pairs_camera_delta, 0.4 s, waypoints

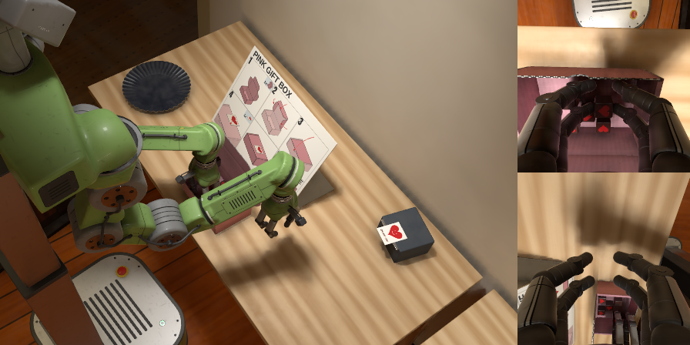R 47 136 1601, -5 55 83, -76 52 -39, 26, tips 18 -21 147, 18 21 147, -18 21 147, -18 -21 147. L -162 57 1762, -10 57 81, -56 -71 43, 20, tips 18 18 146, 18 -18 146, -18 -19 147, -18 19 147. Base. Camera 1547, 5 -56 -83

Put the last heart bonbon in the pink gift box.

R: position x=+0 y=+0 z=+0 grip=-1 thumb thumb_x=+0 thumb_y=+0 thumb_z=+0 index index_x=+0 index_y=+0 index_z=+0 middle middle_x=+0 middle_y=+0 middle_z=+0 ring ring_x=+0 ring_y=+0 ring_z=+0 | L: position x=-3 y=+13 z=+19 rotation rx=+0.0 ry=+0.3 rz=-0.2 grip=+1 thumb thumb_x=+0 thumb_y=+0 thumb_z=+0 index index_x=+0 index_y=+0 index_z=+0 middle middle_x=+0 middle_y=+10 middle_z=-3 ring ring_x=+0 ring_y=-11 ring_z=-4 | base forward=+0 left=+0 turn_left=+0.0
